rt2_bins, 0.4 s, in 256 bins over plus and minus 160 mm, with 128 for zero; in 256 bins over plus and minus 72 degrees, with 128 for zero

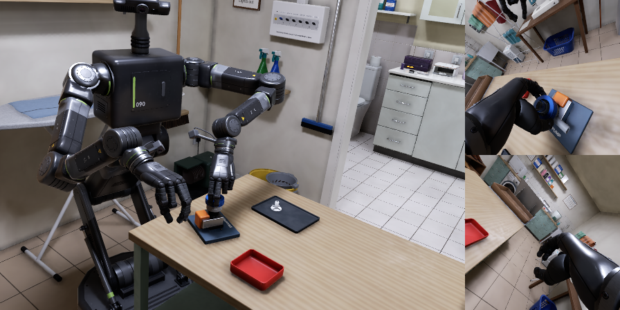R 647 -279 1025, 45 -4 -89, 85 31 42, 22, tips 15 28 124, 24 65 125, 6 65 125, -10 40 66, -21 39 60. L 469 -9 912, -1 -1 -100, -74 68 0, 50, tips 16 -15 124, 24 -79 126, 6 -81 126, -10 -43 56, -22 -42 51. Base. Camera 1329 -766 1541, -67 63 -39, 66 75 9

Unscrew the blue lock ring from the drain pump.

0 128 128 128 128 128 128 196 128 128 128 128 128 128 128 128 128 128 128 128 128 128 128 129 128 129 127 128 206 161 127 131 129 128 126 128 128 127 128 128 128 128 128 128 128 128 128 128
